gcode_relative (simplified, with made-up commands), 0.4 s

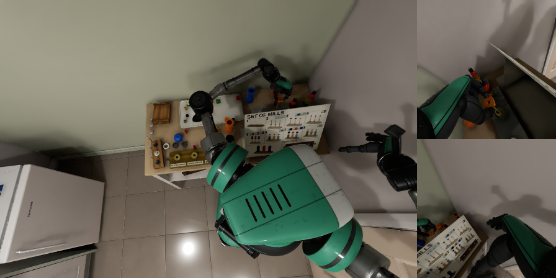R 327 -109 439, 16 52 -84, 87 -47 -13, 96, tips 15 -12 123, 21 106 124, 4 106 125, -13 107 122, -28 104 102. L 518 203 194, -17 -13 -98, -63 78 0, 12, tips 15 -28 124, 15 -65 125, 6 -45 63, -10 -43 56, -22 -41 51. Base. Camera -104 110 1070, 24 28 -93, 59 -80 -9

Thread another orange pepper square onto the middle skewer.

T2 G91 G1 X0.0 Y0.2 Z-2.7 A0.0 B0.0 C0.0 S0.0
